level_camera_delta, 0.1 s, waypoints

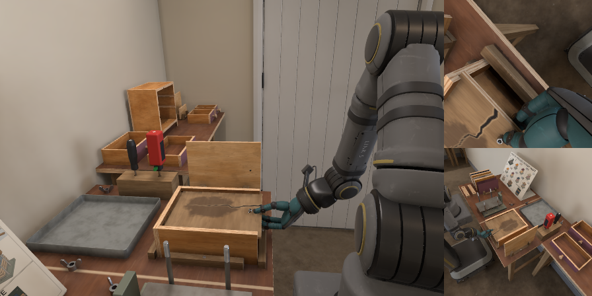R 72 409 584, -99 0 15, 0 100 0, 0, tips 13 32 103, 18 45 105, 6 45 105. Base. Camera 479, -2 36 93, 100 4 0

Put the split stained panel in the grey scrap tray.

R569500490500500499499t503524487i498481490m498489494 B500500500
